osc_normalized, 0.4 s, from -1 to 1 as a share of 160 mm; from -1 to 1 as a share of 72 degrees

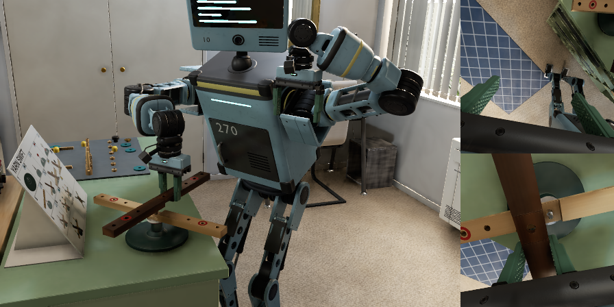R 521 77 127, 0 0 -100, 18 -98 0, 35. L 320 351 368, 0 -1 -100, 0 -100 1, 110. Base. Camera 1346 941 643, -75 -59 -31, -62 78 1

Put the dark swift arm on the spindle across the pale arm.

[0.032, -0.156, -0.059, 0.000, 0.000, 0.000, 0.57, 0.000, 0.000, 0.000, 0.000, 0.000, 0.000, -1.00, 0.000, 0.000, 0.000]
